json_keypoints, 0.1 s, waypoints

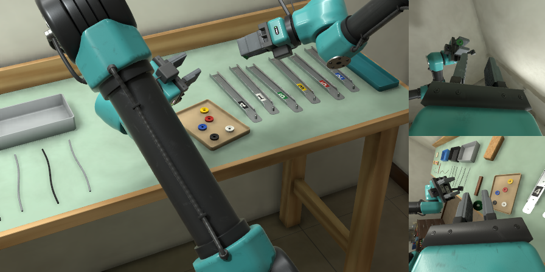R 681 39 219, 34 84 -43, 62 -54 -57, 21. L 646 183 208, 58 -82 1, 70 50 51, 36. Camera -494 400 887, 78 -17 -60, -23 -97 -2
{"right": {"points": [640.6, -61.8, 270.2, 668.0, 50.1, 230.9, 693.6, 28.0, 207.4]}, "left": {"points": [576.6, 281.3, 207.0, 665.5, 197.2, 222.0, 626.1, 169.2, 193.4]}}

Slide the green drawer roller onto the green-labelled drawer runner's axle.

{"right": {"points": [643.3, -87.7, 249.4, 680.2, 9.3, 186.2, 701.3, -17.6, 168.8]}, "left": {"points": [572.4, 291.2, 207.7, 662.5, 208.5, 222.3, 623.4, 179.9, 193.9]}}
